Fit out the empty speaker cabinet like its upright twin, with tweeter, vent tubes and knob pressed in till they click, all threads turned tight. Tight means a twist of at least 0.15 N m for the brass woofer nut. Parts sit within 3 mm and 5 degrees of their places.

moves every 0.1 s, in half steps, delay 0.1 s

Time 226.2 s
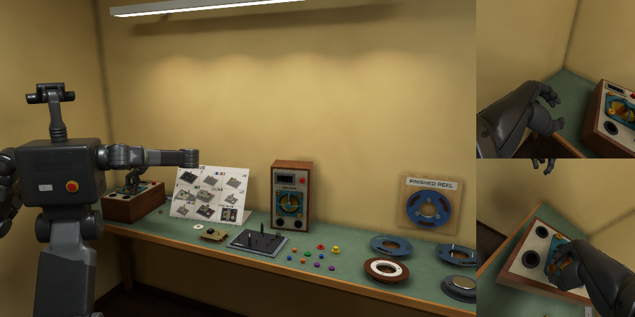C516 R355676721500600500419500558015t515533624i524563626m506562625r490541557l479540552e441617668 L279658711564571530542500409029t515475624i524432625m506431626r490460566l479461560e232676620

R497496501500584500500t502509497i499492497m500495497l500501499
R497496501500590500500t502511496r499501499
R497498501500598500500t503513496m500494498r499501499l500501499
R497496501502604501500i498492498
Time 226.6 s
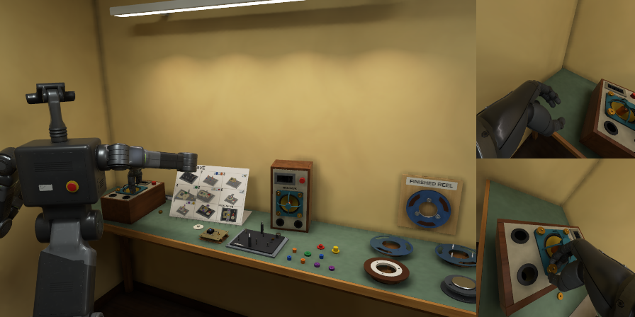C516 R355676721500600499468501595014t514533624i525562625m506562624r490542556l478541551e438622669 L279658711564571530542500409029t515475624i524432625m506431626r490460566l479461560e232676620

R497496501502606501500
R497496501500582500500
R497496501500540500500
R499496502501510498500
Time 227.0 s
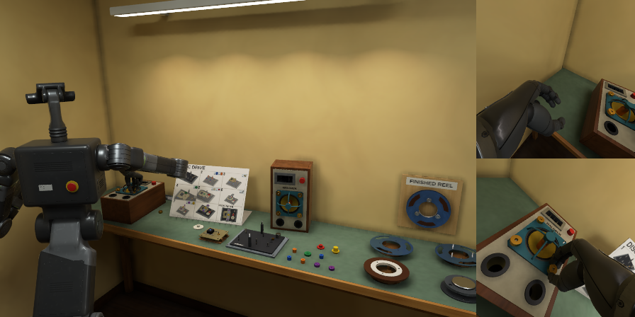C516 R354675721499600500533500595014t514532624i524561626m506561625r490543556l478542551e424633679 L279658711564571530542500409029t515475624i524432625m506431626r490460566l479461560e232676620

hold
Rt503512497i498494498m500496499
Rt501506498i499497499m500498499
R499494502t500501500i501500500m500500499
R500492500500492500500t500499500i500501500m500501500
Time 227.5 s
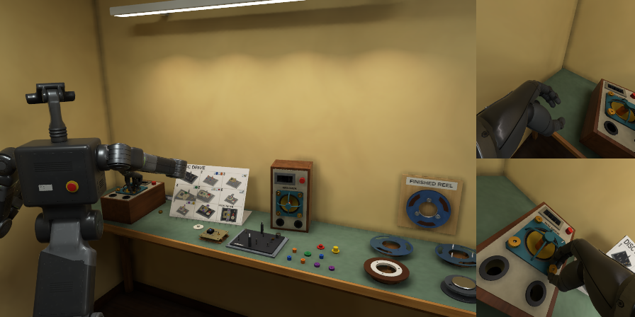C516 R355675721500600500533500594015t514532624i524561626m506561625r490543556l478542551e423633679 L279658711564571530542500409029t515475624i524432625m506431626r490460566l479461560e232676620

R500490500500478500500t500499500i500502500m500502500
R501494498498450499500t500499499i500503500m500503500
R503500499498416499500t500498500i500503500m500503500e568458455
R503500499500398500500t500496500i500505500m500504500r500499504l500499503
